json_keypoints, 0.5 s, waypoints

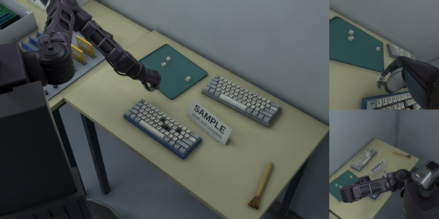R 226 -481 71, 1 0 -100, -8 -100 -1, 5, tips 13 27 104, 13 51 105, 6 37 54, -8 36 49, -18 34 44. Base. Camera -845 -168 1260, 61 -21 -76, -35 -94 -2
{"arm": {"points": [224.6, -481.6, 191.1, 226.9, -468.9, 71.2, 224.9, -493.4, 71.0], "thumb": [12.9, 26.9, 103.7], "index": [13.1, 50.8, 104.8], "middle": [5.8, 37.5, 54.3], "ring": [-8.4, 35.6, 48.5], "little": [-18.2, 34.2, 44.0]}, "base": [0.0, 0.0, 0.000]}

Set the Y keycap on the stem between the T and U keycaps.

{"arm": {"points": [110.1, -476.7, 185.0, 118.5, -470.1, 65.0, 102.4, -481.9, 64.9], "thumb": [13.7, 33.5, 101.9], "index": [14.1, 44.9, 102.9], "middle": [5.8, 37.5, 54.2], "ring": [-8.5, 35.0, 49.0], "little": [-18.0, 34.2, 43.9]}, "base": [0.0, -0.2, 0.000]}
